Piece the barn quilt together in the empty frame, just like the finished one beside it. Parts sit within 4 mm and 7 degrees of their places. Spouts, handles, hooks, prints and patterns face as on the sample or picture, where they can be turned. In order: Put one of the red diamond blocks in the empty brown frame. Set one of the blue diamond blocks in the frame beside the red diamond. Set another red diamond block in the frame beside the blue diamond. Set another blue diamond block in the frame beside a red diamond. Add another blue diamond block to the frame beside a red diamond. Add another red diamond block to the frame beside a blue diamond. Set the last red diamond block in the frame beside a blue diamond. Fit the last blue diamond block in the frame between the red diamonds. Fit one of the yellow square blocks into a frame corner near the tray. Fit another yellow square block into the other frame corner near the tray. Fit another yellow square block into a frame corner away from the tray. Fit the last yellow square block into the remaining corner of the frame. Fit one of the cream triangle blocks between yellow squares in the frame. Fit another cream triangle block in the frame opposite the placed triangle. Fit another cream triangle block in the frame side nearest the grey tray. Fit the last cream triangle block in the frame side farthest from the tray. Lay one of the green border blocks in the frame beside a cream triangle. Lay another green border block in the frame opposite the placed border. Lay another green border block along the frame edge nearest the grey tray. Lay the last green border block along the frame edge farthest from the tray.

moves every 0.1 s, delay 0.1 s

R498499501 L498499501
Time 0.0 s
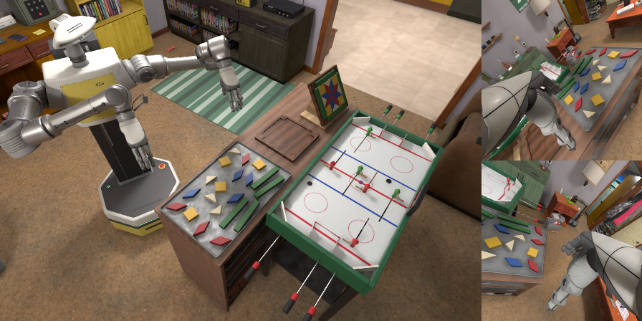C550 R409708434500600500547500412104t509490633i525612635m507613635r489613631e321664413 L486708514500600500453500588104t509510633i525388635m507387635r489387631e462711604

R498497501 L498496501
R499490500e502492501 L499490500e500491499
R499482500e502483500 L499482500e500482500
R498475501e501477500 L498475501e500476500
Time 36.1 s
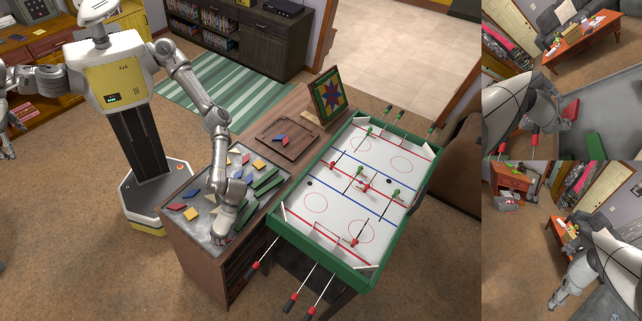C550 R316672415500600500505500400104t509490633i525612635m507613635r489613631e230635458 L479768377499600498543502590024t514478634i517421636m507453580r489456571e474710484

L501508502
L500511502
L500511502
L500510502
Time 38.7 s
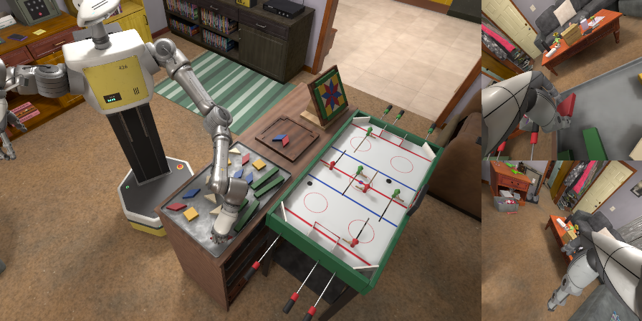C550 R316672415500600501505501400104t509490633i525612635m507613635r489613631e230635458 L482766380499600497545504589017t515473634i516425635m507453571r489455563e479712490

L519465537496504503500t499493499
L522471543496504504500t499493499
L523478547496503504500t499493499
L523488551496502504500t499493499e525503550
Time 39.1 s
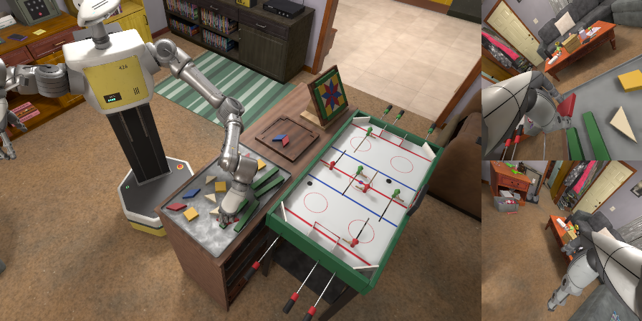C550 R316672415500600500505500400104t509490633i525612635m507613635r489613631e230635458 L489753395495599490549511587018t515473634i516426635m507452569r489455562e492713509

L522496553496501503500t499493498
L521504553496500503500t499493498
L520509553497500503500t499493498
L519511553498500503500t499493499
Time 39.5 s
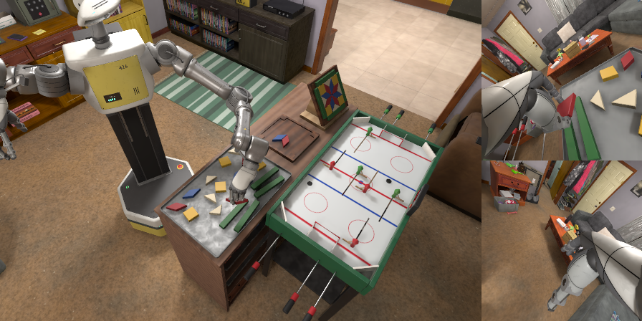C550 R316672416500600500505500400104t509490633i525612635m507613635r489613631e230635458 L498752417492598484549518585018t515473634i516426635m507452569r489455561e499716533

L518512552498499502500t499493499
L518512553498499502500t499493499
L518510553498499502500t499492499
L518507553t499492498
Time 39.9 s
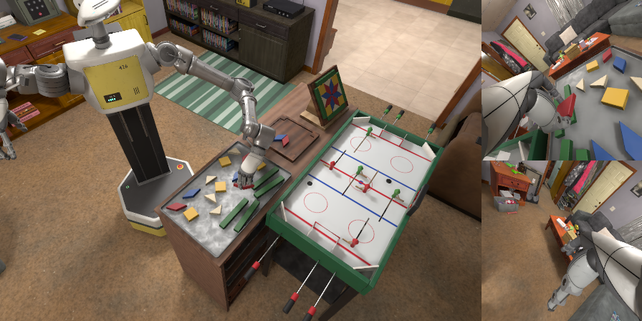C550 R316672416500600500505500400104t509490633i525612635m507613635r489613631e230635458 L505757438490597480547522585018t515473634i516426635m507452569r489455562e501717555

L518506553499499501500t499493498
L519503552t499493498
L519501552t498493499
L519498552t498493499
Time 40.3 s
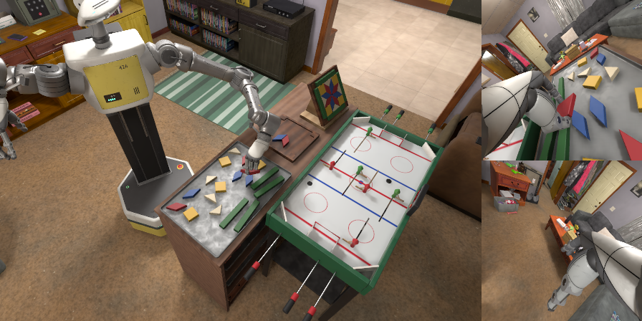C550 R317672416500600500505500400104t509490633i525612635m507613635r489613631e230635458 L513759460489597478546524585018t515473634i516426635m507452569r489455561e500714574

L518497552502501500500t498493499
L519497552503503499500t498493498
L520497551504504499500t498493498
L522498550505505498500t498493498
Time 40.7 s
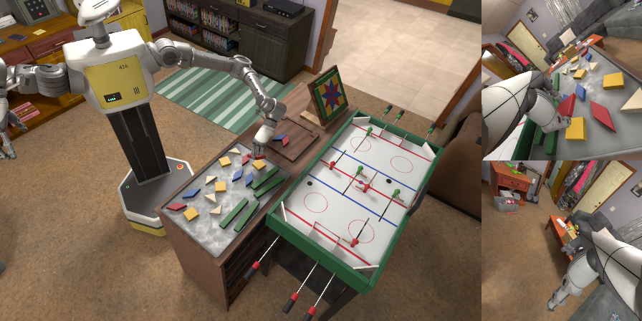C550 R317672416500600500505500400104t509490633i525612635m507613635r489613631e230635458 L521758482490598480548522585018t515473634i516426635m507452569r489455561e498707588

L523499549505507497500t498493499
L525501548505509497500t498493499e502483509
L527503547506510497500t498493499
L529505546506510497500t498492498
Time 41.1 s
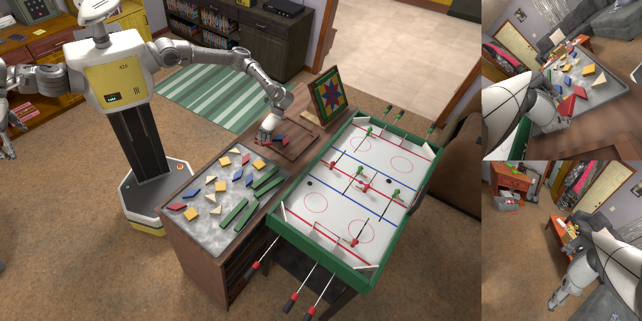C550 R317672416500600500505500400104t509490633i525612635m507613635r489613631e230634458 L531759503492599487558515580018t515473634i516426635m507452569r489455561e498700593

L529507545506510496500t498492498
L529508543505510496500t498493498
L527509539505510496500t498493499
L522510533504508497500t498493499
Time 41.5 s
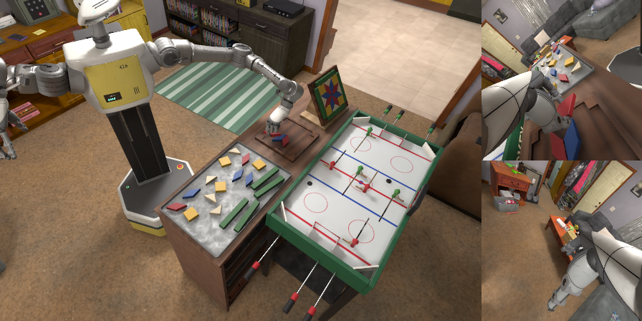C550 R317672416500600500505500400104t509490633i525612635m507613635r489613631e230634458 L543762521496600494569507572018t515473634i516426635m507452569r489455561e499699592

L517509525503507498500t498493499
L511509517503505498500t498493498
L506508509t498493498
L502505504t497493498
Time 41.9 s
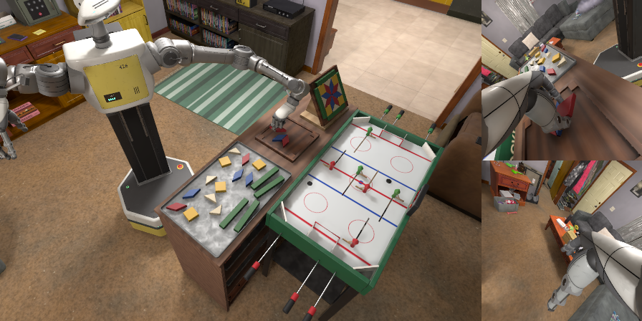C550 R317672416500600500505500400104t509490633i525612635m507613635r489613631e230634458 L550766531498600498575502566018t515473634i516426635m507452569r489455561e500700589

L500501502t497493499
Lt497493499
Lt497493499
Lt497492498
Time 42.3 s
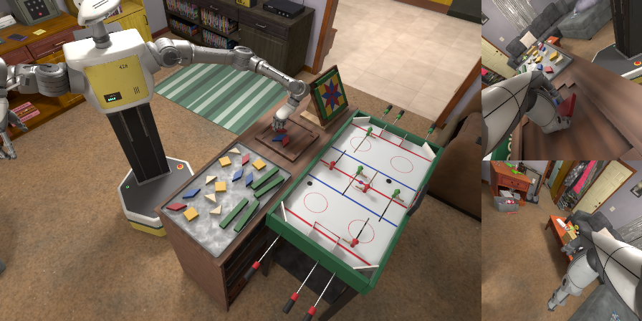C550 R317672416500600500505500400104t509490633i525612635m507613635r489613631e230634458 L550767532499600499575502566018t515473634i516426635m507452569r489455561e500700589

Lt497492498
L498498499t497493498
Lt497493498
Lt497493498
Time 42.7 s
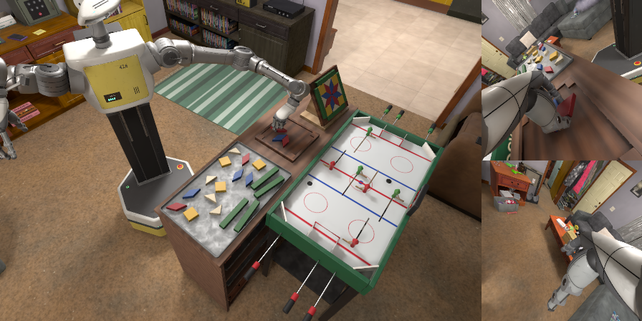C550 R317672416500600500505500400104t509490633i525612635m507613635r489613631e230634458 L550767531499600499575502566018t515473634i516426635m507452569r489455561e500700589

Lt497493499
Lt497493499
Lt497493499
L498501500t497492498
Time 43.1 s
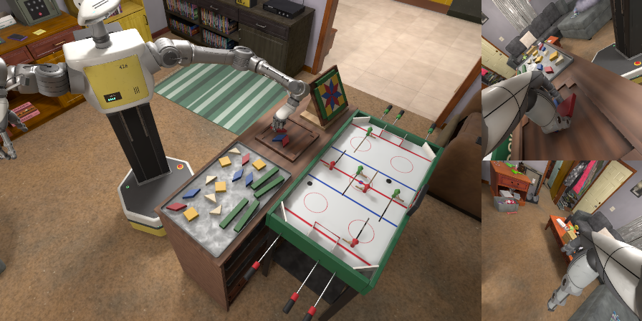C550 R317672416500600500505500400104t509490633i525612635m507613635r489613631e230634458 L550767531499600499575502566018t515474634i516426635m507452569r489455561e500700589

L498504500t497492498
L499507500t497493498
L499509500t497493498
L499509499t497493498
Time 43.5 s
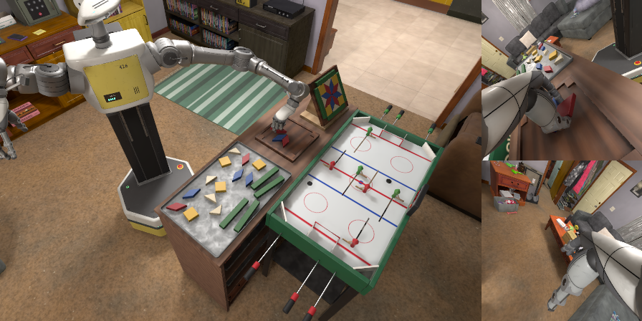C550 R317672416500600500505500400104t509490633i525612635m507613635r489613631e230634458 L550770531499600499575502566018t515473634i516426635m507452569r489455561e500702588

L500507499t497493499
L501504498t497493499
L501502497t497493499
L501500497t497492498
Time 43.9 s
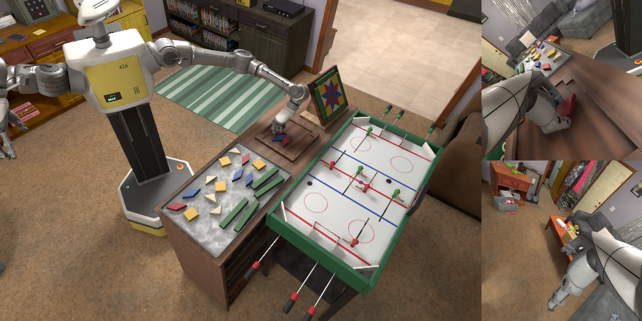C550 R317672416500600500505500400104t509490633i525612635m507613635r489613631e230634458 L551773530499600499575502566018t515474634i516426635m507452569r489455561e500704585

Lt497492498
Lt497493498
Lt497493498
Lt497493498
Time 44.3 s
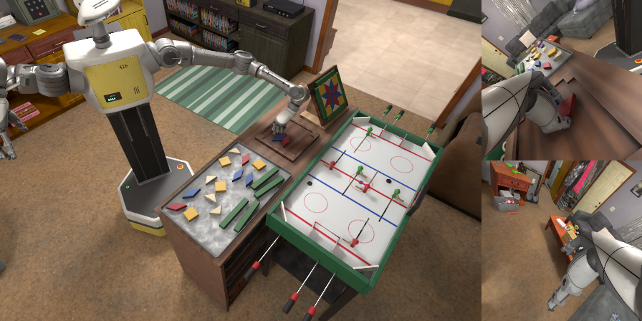C550 R317672416500600500505500400104t509490633i525612635m507613635r489613631e230634458 L551773530499600499575502566018t515473634i516426635m507452569r489455561e500704585

Lt499496499i501503499
Lt500500501i500500501
Lt500501500i500499500
hold
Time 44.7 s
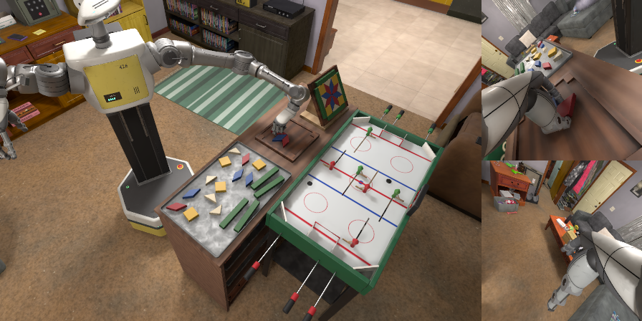C550 R317672416500600500505500400104t509490633i525612635m507613635r489613631e230634458 L551773530499600499575502566020t514474634i516425636m507452569r489455561e500704585

Lt500501499i500499499
Lt500501500
Lt500503500i500497500
Lt500502500m500500502r500501502
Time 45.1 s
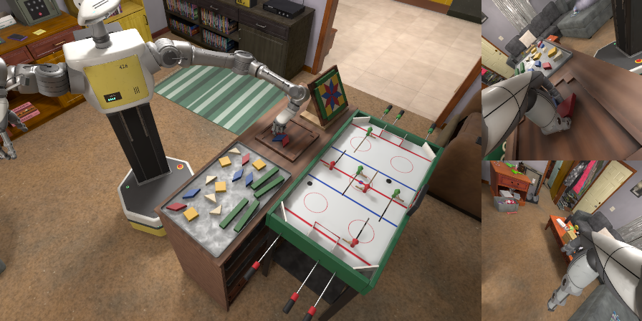C550 R317672416500600500505500400104t509490633i525612635m507613635r489613631e230634458 L551773530499600499575502566022t514476634i516424635m507452569r489455561e500704585

L499494500t500501500m500501506r500501505
L498485498m500500507r500501506
L494476491500501500500m500500506r500501506e503487504
L490471482500503500500m500500505r500501504e504486501
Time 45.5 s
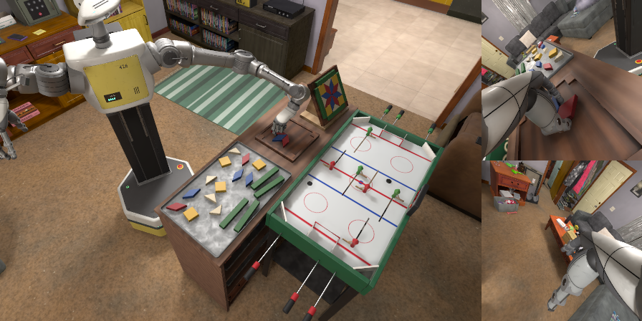C550 R317672416500600500505500400104t509490633i525612635m507613635r489613631e230635458 L551769529499600499575502566024t514477634i516421635m507453576r489456567e501701586

L484472471500505500500r500500503e505490495
L477476461500506500500r500500502
L472482455500507500500
L470488453499510500500
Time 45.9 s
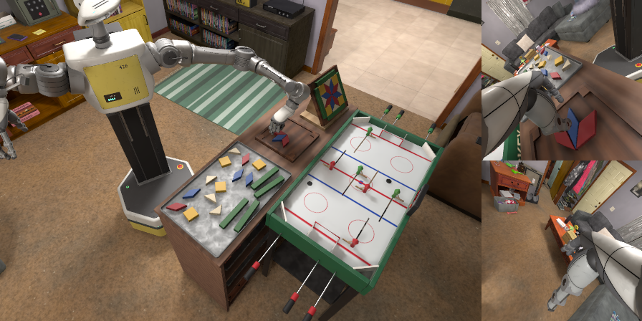C550 R317672416500600500505500400104t509490633i525612635m507613635r489613631e231635458 L544759515499600500580501560024t514477634i516421635m507453580r489456571e503698583

L470494452499511500500
L470499451499511501500
L471503451500510501500
L471505451500510500500
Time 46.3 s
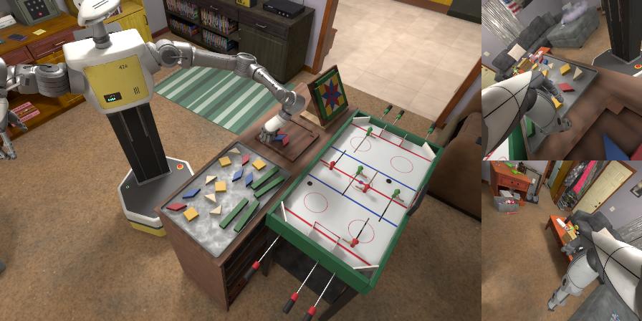C550 R317672416500600500505500400104t509490633i525612635m507613635r489613631e231635458 L531757494499600500589501547024t514477634i516421635m507453580r489457571e505704569

L472507451499509500500
L472508451499509500500
L472509453499508500500
L473510455499507500500
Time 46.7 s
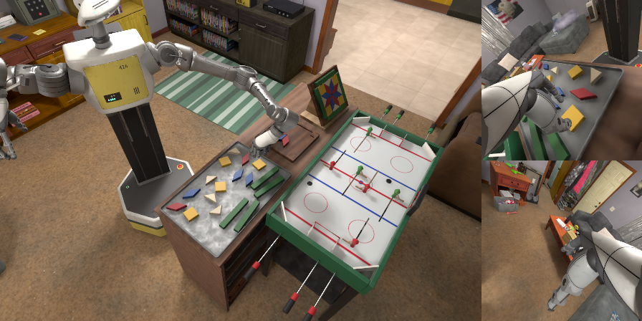C550 R317672416500600500505500400104t509490633i525612635m507613635r489613631e230635458 L520761473498600500594501534024t514477634i516421635m507453580r489457571e504711551

L477511460499506500500
L481511467500505500500
L486510477500504500500
L491509487
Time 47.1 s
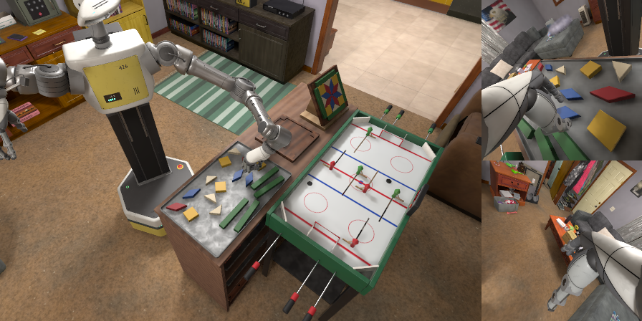C550 R316672415500600500505500400104t509490633i525612635m507613635r489613631e230635458 L511766457498600500597502526024t514477634i516421635m507453580r489457571e501714537

L495506494499501499500
hold
hold
hold
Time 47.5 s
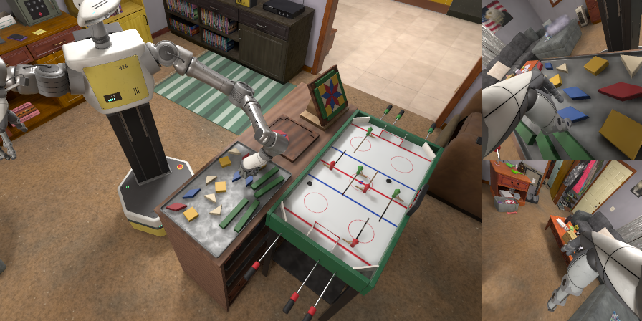C550 R316672416500600500505500400104t509490633i525612635m507613635r489613631e230635458 L510768454499600500597501524024t514477634i516421635m507453580r489457571e500715535

L500500501
Lt500502500i500499500
L499504501
L499508501
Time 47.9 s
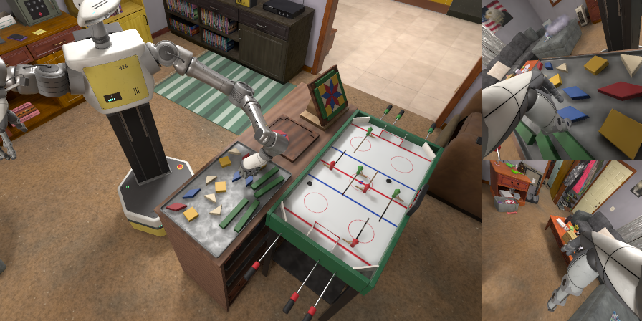C550 R316672416500600500505500400104t509490633i525612635m507613635r489613631e230635458 L510769454499600500597501524026t514478634i516420635m507453580r489457571e500716535

L499511501
L499511501
L499510501
L500507501
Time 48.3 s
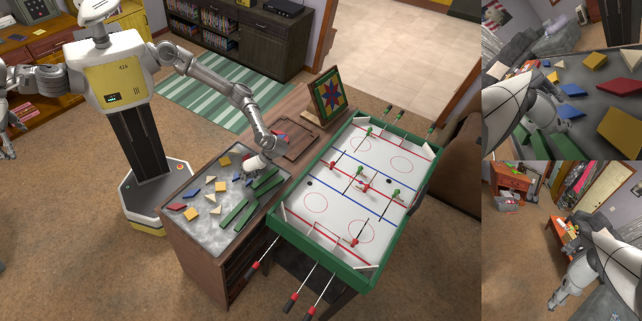C550 R316672416500600500505500400104t509490633i525612635m507613635r489613631e230635458 L510774454499600500597501524026t514479634i516420635m507453580r489457571e499718534

L500503501
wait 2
Lt500499500i500502500
Lt501495500i500505500
hold
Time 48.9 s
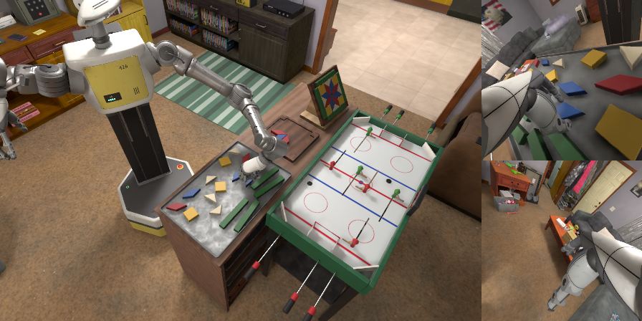C550 R316672416500600500505500400104t509490633i525612635m507613635r489613631e230635458 L510775454499600500597501524025t514478634i517421635m507453580r489457571e499718534

Li500505500
Lt501497501i500505500
Lt500501500i500501500
Lt500496499i500504499m500500499r500500499
Lt500494498i500507498m500500496r500500497
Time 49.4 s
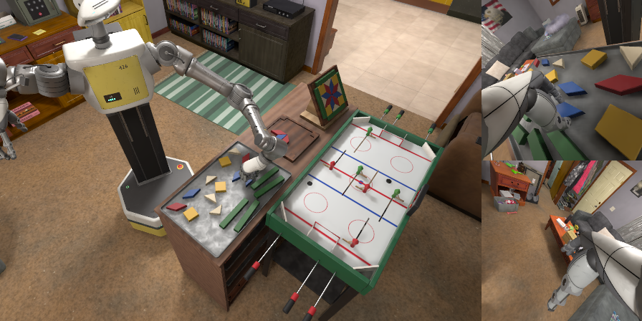C550 R316672416500600500505500400104t509490633i525612635m507613635r489613631e230635458 L510775454499600500597501524020t514475634i517425636m507453580r489457571e499718534

Lt500494499
Lt500493499i501507499m500500497r500500497
Lt500493499m500500497r500500497
Lt500493499m500500497r500500497
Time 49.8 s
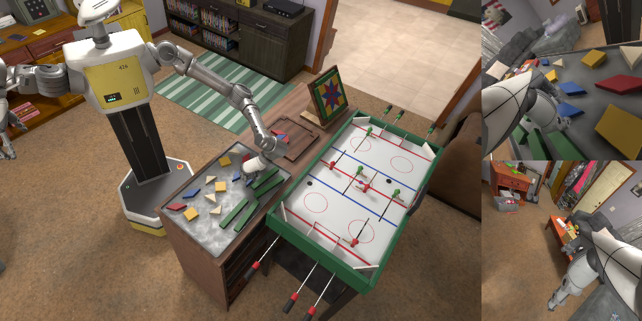C550 R317672416500600500505500400104t509490633i525612635m507613635r489613631e230635458 L510775454499600500597501524018t515474634i516427635m507453575r489456568e499718534

Lt500493499m500500497r500500497
L500498501t500493499m500500497r500499497
L501490502
L502481504500498500500t500493499m500499498r500499498
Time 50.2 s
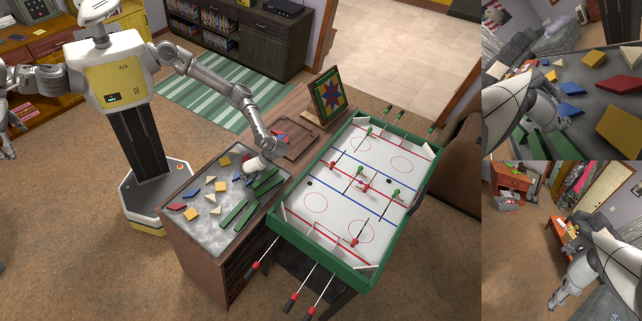C550 R316672416500600500505500400104t509490633i525612635m507613635r489613631e230635458 L510775454499600500597501524018t515474634i517426636m507453571r489456564e499717535

L508474510500494500500e509487513
L515472518500491501500
L525474527500487501500
L532480534500485500500
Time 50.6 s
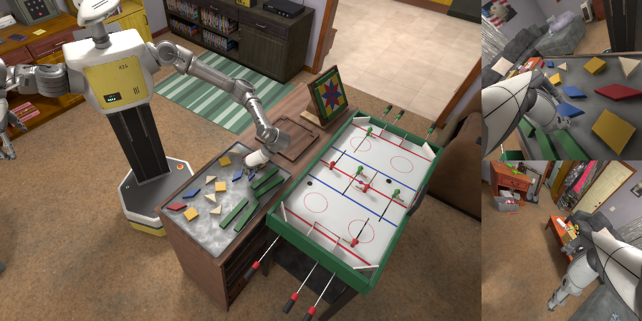C550 R316672416500600500505500400104t509490633i525612635m507613635r489613631e230634458 L514764459499600500594501534018t515474634i517426636m507452570r489455562e503712544

L538486538500484500500
L541490539500485500500
L541495539500486500500
L541497539500486500500
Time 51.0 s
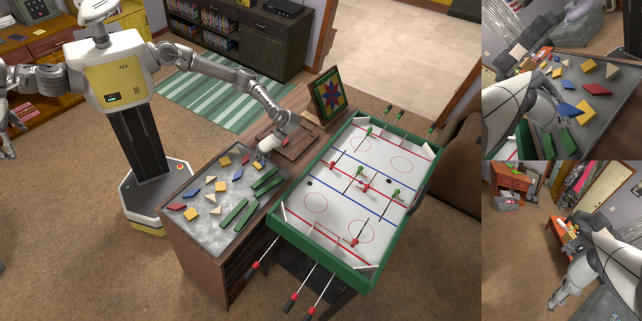C550 R317672416500600500505500400104t509490633i525612635m507613635r489613631e230634458 L531759475499600499584502554018t515474634i517426636m507452570r489455562e505707558

L541499540500486500500
L540500540500486499500
L539503540500486499500
L539506541501487499500
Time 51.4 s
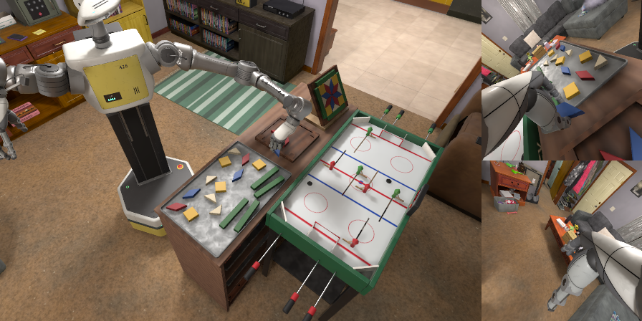C550 R317672416500600500505500400104t509490633i525612635m507613635r489613631e230634458 L548759492499600499571502570018t515474634i517426636m507452570r489455562e505703566

L536508539501488499500t500493498r500499500
L533509536501489499500t500493498
L528510531501491499500t500494498
L522510525500493499500t500494499
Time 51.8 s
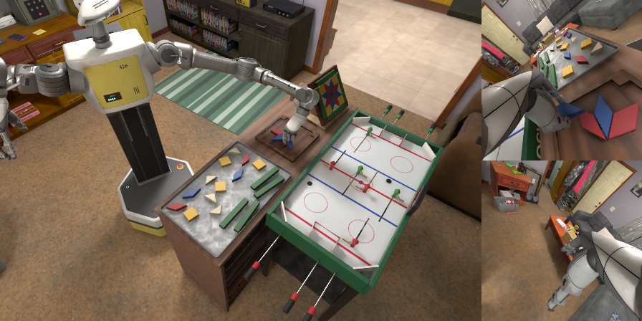C550 R317672416500600500505500400104t509490633i525612635m507613635r489613631e230634458 L563763508499600499558502582018t515474634i517426636m507452570r489454562e506702566

L514509516500496499500t500494499
L507508509501498499500t500493499
L501504503t500493499
L499500501t500493499
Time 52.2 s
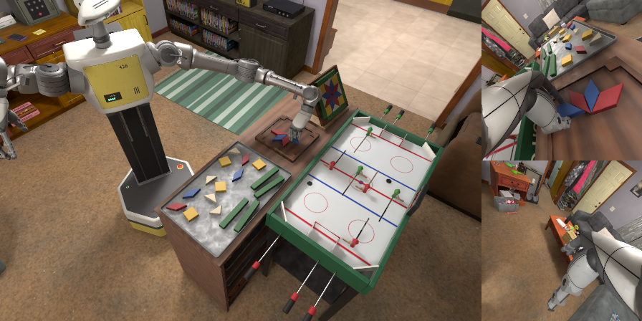C550 R317672416500600500505500400104t509490633i525612635m507613635r489613631e230634458 L569767514499600499553501585018t515474634i517427636m507452570r489454562e506702564

Lt500493499
Lt500493499
L499499500t500493499
L499502500499502500500t500493499
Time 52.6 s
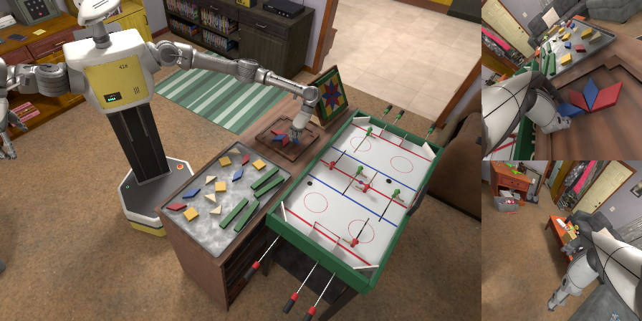C550 R317672416500600500505500400104t509490633i525612635m507613635r489613631e230634458 L569767514500600499553501585018t515474634i517427636m507452570r489454562e506702564

L499506500499503501500t500493499
L499509500499503501500t500493498
L498509500t500493498
L497507501t500493498
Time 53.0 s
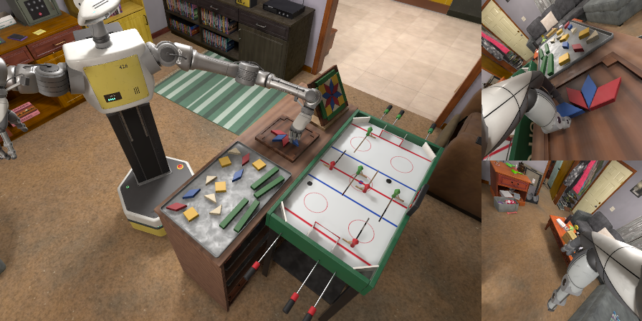C550 R317672416500600500505500400104t509490633i525612635m507613635r489613631e230634458 L569771514499600498556503582018t515474634i517427636m507452570r489454562e507703558

L496505503t500494499
L495502503t500494499
L495500503t500494499
L496499502t500493499
